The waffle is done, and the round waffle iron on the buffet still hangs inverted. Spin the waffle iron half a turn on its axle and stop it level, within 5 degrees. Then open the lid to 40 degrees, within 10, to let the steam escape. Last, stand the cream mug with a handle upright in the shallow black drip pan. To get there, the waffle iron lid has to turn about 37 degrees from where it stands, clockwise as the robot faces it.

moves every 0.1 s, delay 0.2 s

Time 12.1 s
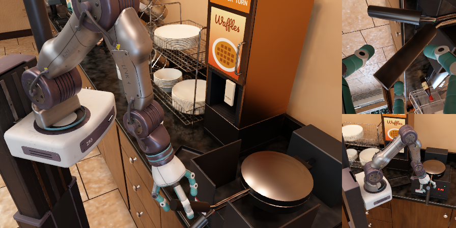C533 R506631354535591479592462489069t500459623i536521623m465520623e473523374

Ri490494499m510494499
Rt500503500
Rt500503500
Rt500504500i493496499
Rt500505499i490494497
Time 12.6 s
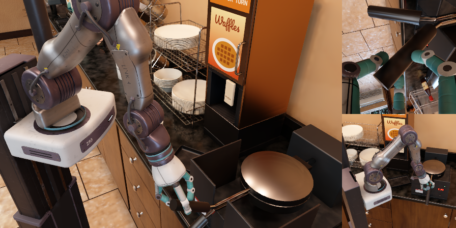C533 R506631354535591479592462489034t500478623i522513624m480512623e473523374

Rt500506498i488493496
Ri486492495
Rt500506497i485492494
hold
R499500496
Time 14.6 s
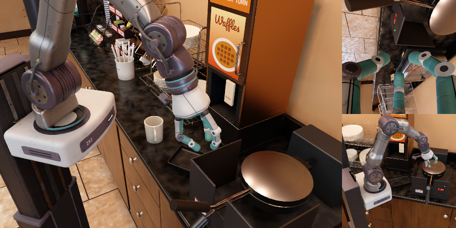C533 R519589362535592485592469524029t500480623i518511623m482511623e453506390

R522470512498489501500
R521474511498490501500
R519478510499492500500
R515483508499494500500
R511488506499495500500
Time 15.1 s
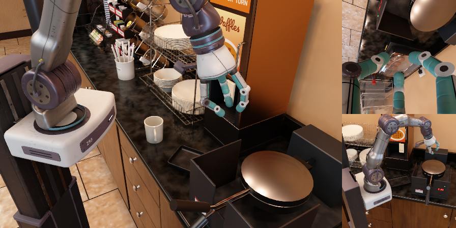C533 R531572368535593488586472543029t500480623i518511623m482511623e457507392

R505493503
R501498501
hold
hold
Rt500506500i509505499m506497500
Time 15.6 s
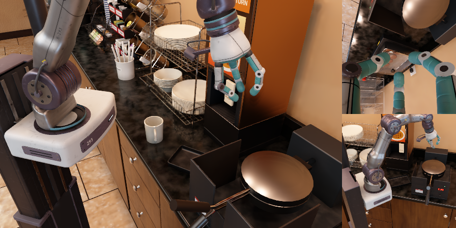C533 R536566371536593490583473549029t500480623i518511623m482511623e460509392

Ri514508501
Ri518510502
Ri518510501
Ri516510500
Ri513508499
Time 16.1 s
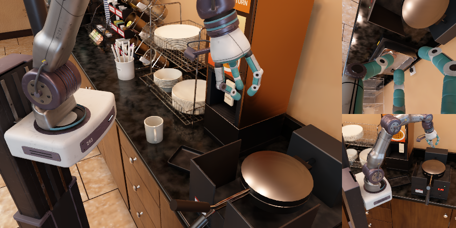C533 R536566371536593490583473549032t500485623i533519625m487508623e460509392

Ri510506499
Ri508504499
Ri506504500
Ri505503500
Ri505503500
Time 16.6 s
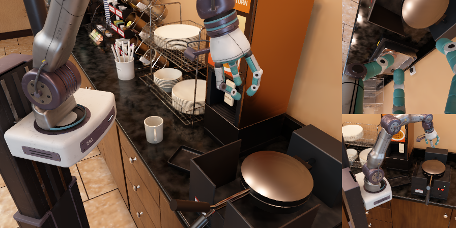C533 R536566371536593490583473549045t500485623i550529624m487507623e460508392

Ri505503499
R498500498i505503499
R495504496501503500500
R491508494503507501500
R486512491504511501500
R483515488504514500500
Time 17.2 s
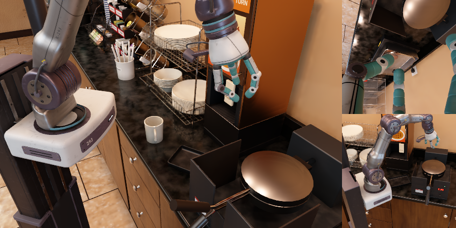C533 R535567370535593490585473546052t500485623i559534623m487507623e460508392

R481517487505516501500
R480519487505517501500
R481519487505517501500
R481518487505517501500
R481518487505517501500
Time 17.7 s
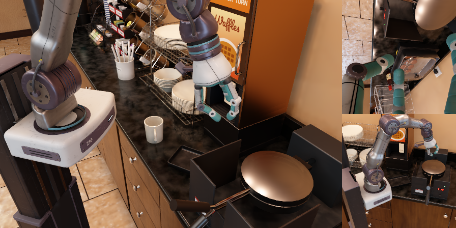C533 R526577365531594488594471518052t500485623i560534623m487507623e456507391

R480518487505517501500
R480518487505517501500
R481518487504517501500
R482518487504517501500
R482518487504517501500
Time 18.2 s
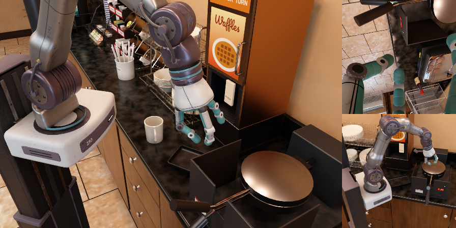C533 R516587359526596488595472484052t500485623i560534623m487507623e454506388

R481517488504517501500
R481517488504517500500
R482519487504517500500
R482520487504517501500
R482522488504517501500
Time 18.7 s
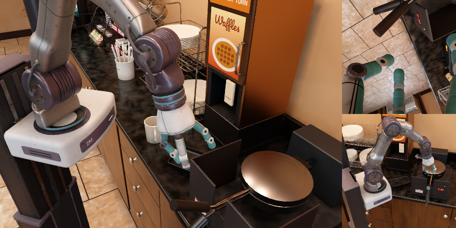C533 R506597353521597487584475453052t500485623i560534623m487507623e454507385

R482526488503517500500
R483533489503517500500
R485539490503515500500
R489542492502511500500
R495542496501506500500
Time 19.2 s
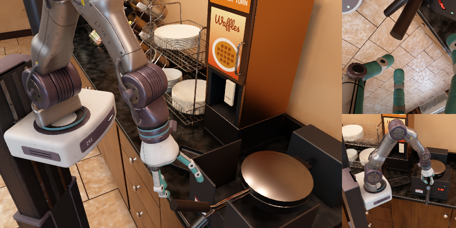C533 R497612348516598488565480427052t500486623i560534623m487507623e458511378

R504536502501501500500
R512527506500497500500
R516519508500495500500
R516514509500495500500
R513510508500495500500
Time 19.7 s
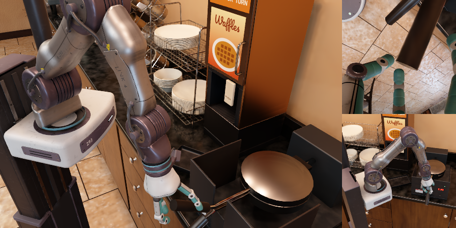C533 R499632348515598489561482423052t500486623i560534623m487507623e470522369

R510508506500496499500
R506504504
hold
hold
hold
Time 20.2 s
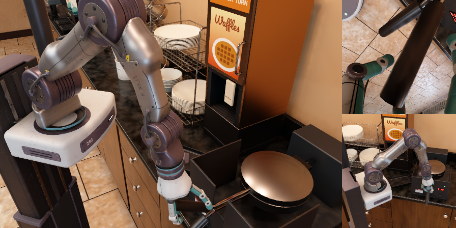C533 R505636352516598490566482427052t500486623i560534623m487507623e476527370

hold
R501496501500499500500
R503491502500498500500
R503485502
R503479502500499500500
R504472503500498500500t500503499
R506466504500498500500t500508497m502499499
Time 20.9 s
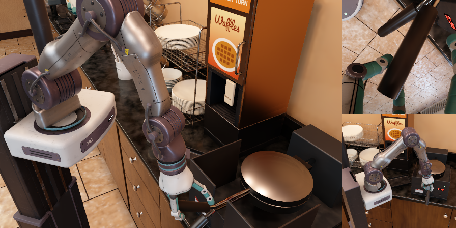C533 R506633352516598490567482428054t500483624i560534623m487507623e474525372

R507462504500498500500t500516494m508496497
R508461505500497500500m508495497
R510462506500497500500t500501500m502499499
R511463507501497501500t500494503m499501501
R512463507501496501500t500493503
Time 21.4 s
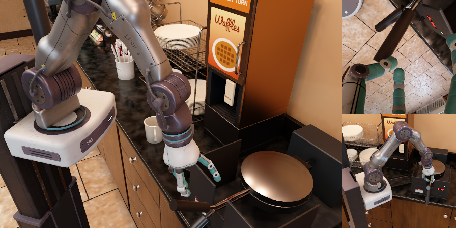C533 R509615355517598490570481431046t500492620i560534623m489506622e466515379

R513464508500495500500m498501501
R515465509500496500500
R516466509500496500500t500499500
R518467509500495500500
R519467510500495500500
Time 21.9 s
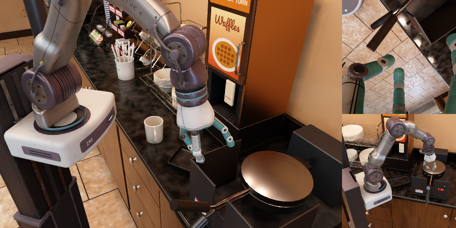C533 R517594359517598492575482436051t500486623i560534623m488507623e461510385

R520468511500495500500
R521469511500495500500
R521472511500495501500
R520476510500496500500
R516482508500497500500
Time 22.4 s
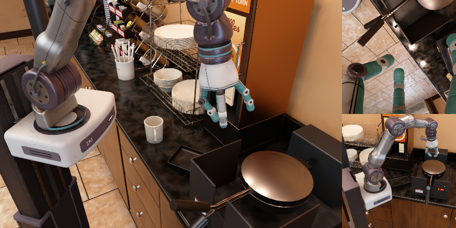C533 R528576365517598494581483444052t500486623i560534623m488507623e464511388

R511487506500497500500
R506493503
hold
hold
hold
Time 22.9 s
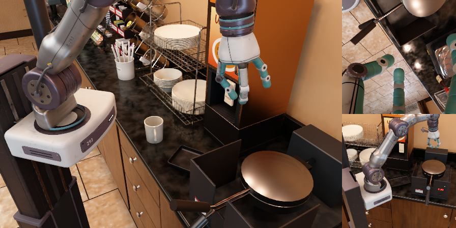C533 R535568369516599495584483449052t500486623i560534623m488507623e471516388

R498499499
hold
hold
R498499499
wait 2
R492506495500502500500
R484514490500503500500
R476521486500505499500
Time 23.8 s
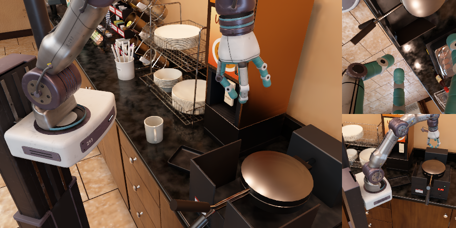C533 R535568369517598495584483448052t500486623i560534623m488507623e471516388

R471526484500506499500
R468529482500507500500
R467531481500508500500
R466532480500509500500
R466532479500509500500
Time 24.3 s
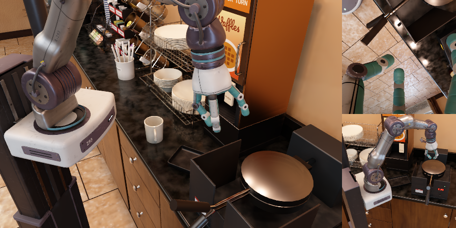C533 R521581362517598493578482439052t500486623i560534623m488507623e461510387

R466533479500509500500
R467534480500509500500
R469535481500509500500
R472537483500509500500
R477541486500507500500
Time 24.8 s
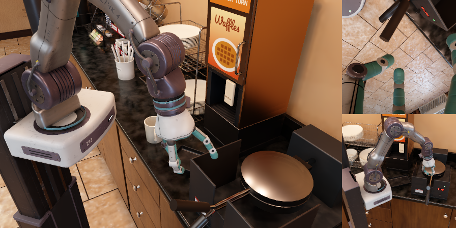C533 R504600352516598490566482427052t500486623i560534623m488507623e456508383

R483544489500505500500
R490544493500503500500
R497540497
R506532502500498500500
R513524506500495500500
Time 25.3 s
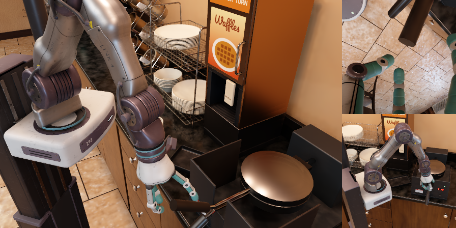C533 R495623347515598488558482421052t500486623i560534623m488507623e463516373

R515518508500495499500
R514513509500495499500
R513510507500495500500
R510507506500496500500
R507502504
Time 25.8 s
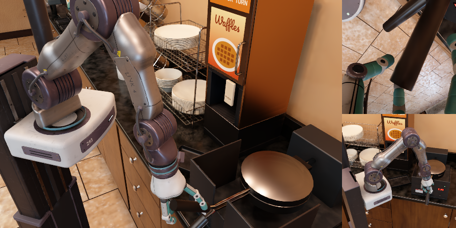C533 R502635350515598489564482426052t500486623i560534623m488507623e473525370

R504497503500499499500
R502494502
R501493501500499500500
R501493500
R500493500
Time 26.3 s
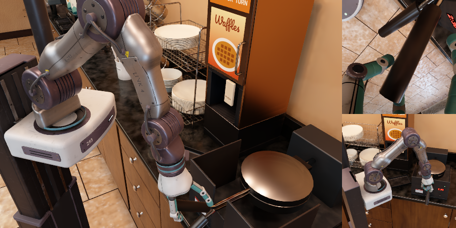C533 R505634352516598490567482428052t500486623i560534623m488507623e475526371

R500492501
R500492501t500503499
Rt500505498
Rt500509497m503498498
Rt500511496m504497497
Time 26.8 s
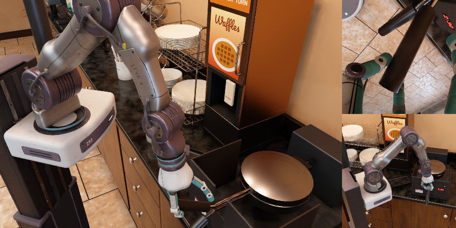C533 R505631353516598490567482428055t500482624i560534623m486508624e473524373

R500498499t500513495m506497496
Rt500518495m510494497
Rt500516496m510494498
Rt500515496
hold
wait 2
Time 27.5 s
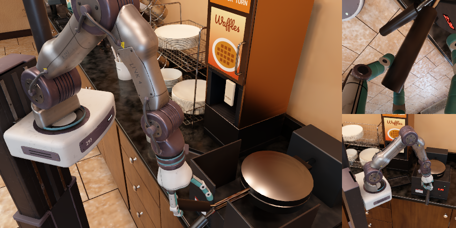C533 R505631353516598490567482428052t500487626i560534623m486508625e473524373

Rm509495496
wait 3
R502502497498500497500
R501504496496500493500
R500506496494501491500
R499507495493501489500
R499506495493501488500m505497498
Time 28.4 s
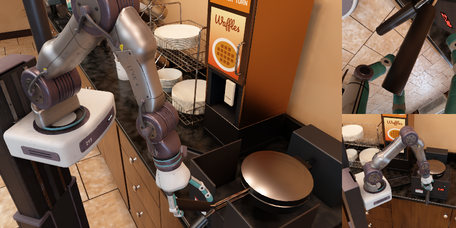C533 R505632352522597486566475429047t500489625i560534623m490506624e473524372

R499505496493501488500t500509497m504497499
R499504497494501490500t500510496m505497499
R498503498495501492500t500511496
Rt500512495
R499500499t500512495m505497497
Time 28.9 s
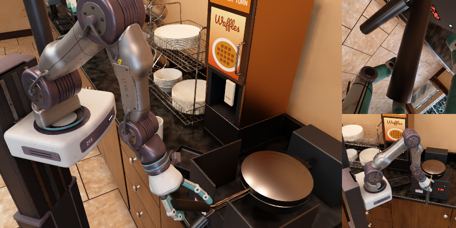C533 R505635351540588474558454432040t500496623i560534623m494504623e475527370

Rt500512494
Rt500513494
R500499499t500514494
R501495499500499500500t500514493
R502490500t500514493
R503485500500499500500
R503483500500499501500
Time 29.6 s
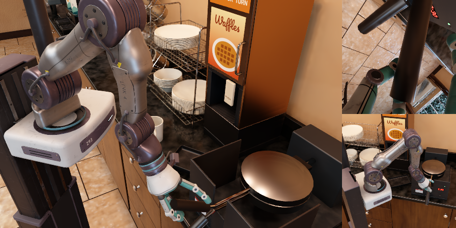C533 R504635351542587473557452433039t500499625i560534623m492504624e476528370

R503483500500499501500
R504483500500498501500t500514492
R504482501t500514492
R503483501501499501500t500515492
R503484501501498501500
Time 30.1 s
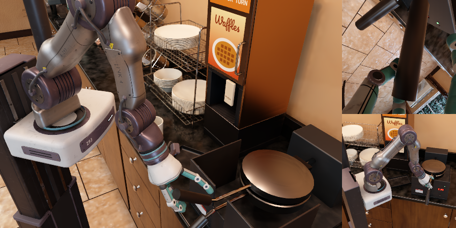C533 R506627352541587474559452435039t500500625i560534623m492505624e471521374

R503486501500498501500
R502491500t500514492
Rt500514492
Rt500514492
hold
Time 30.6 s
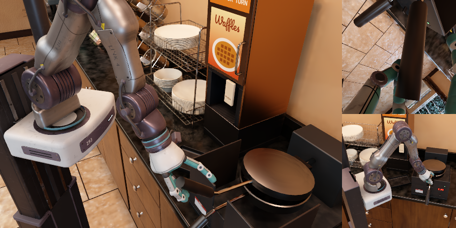C533 R507620353541588475561453436041t500503624i560534623m491505625e466516377

R501498499t500512493
R502495500
R504491500500499501500t500511493
R505486501500498502500t500511493
R506482502500497502500t500511493
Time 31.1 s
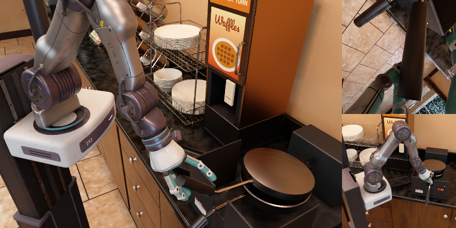C533 R507618353541588475562454436045t500508622i560534623m491505625e465515378

R507478503500496503500t500511493
R509475504501495504500t500510493
R510472505501494505500t500509494
R511470505501493505500t500509493
R512470506501493505500t500509493
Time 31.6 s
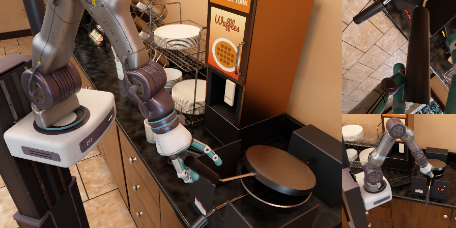C533 R510608355538590479569458441047t500518616i560534623m497502622e460510383

R513471507501493504500t500507494
R513471507501494504500
R514471507501495504500
R515472508501495503500
R515473508501496503500
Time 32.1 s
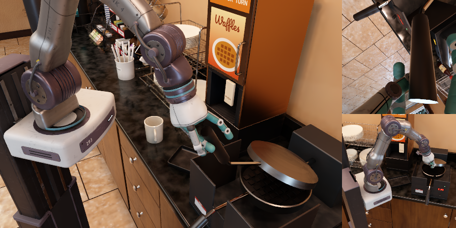C533 R517592358532593485579465449050t500525611i560534623m498501621e455507388

R516473509501496502500
R516474509501496502500
R517475509501496502500
R518476509501496502500
R518477510501496501500
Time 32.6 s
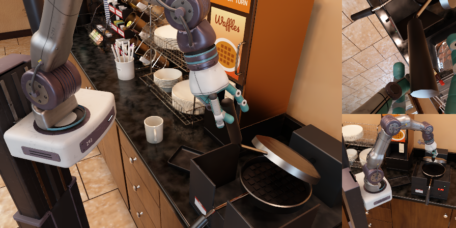C533 R525578363529595489584470455051t500526611i560534623m499501621e457507389

R516480509500496501500
R513484508500497501500
R510488506500498501500
R506493503500499500500
hold
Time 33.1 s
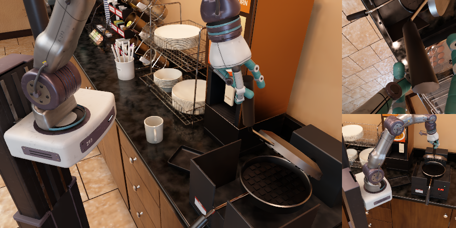C533 R534568367527596492587472460051t500526611i560534623m499501621e463511390

hold
hold
R498495499t500475512i468481501m477513503
R496490498t500454513i477487500m465520502
R493485497500501500500t500432509i493496498m458524501
R491480495500502500500t500433503i518510498m460523500
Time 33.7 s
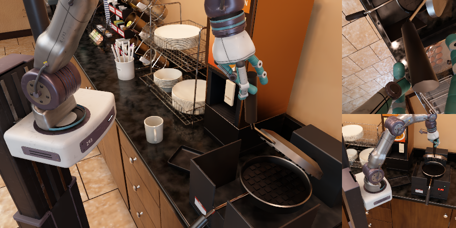C533 R535566368527596492588472461046t500522613i553531625m495503622e465511390

R487474492500502500500t500449499i523513498m471517499
R481470492500503500500t500471498i515509499
R467477495501504501500t500487498i506503499
R456488501501504502500
R456499517501500503500
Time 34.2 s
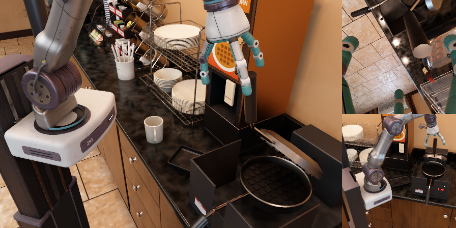C533 R530554366527596491586472458119t500436624i559534623m443533624e461509390

R463507534502495504500
R473512543501490504500
R481516547501487503500
R486520548501486503500
R489523549501485504500
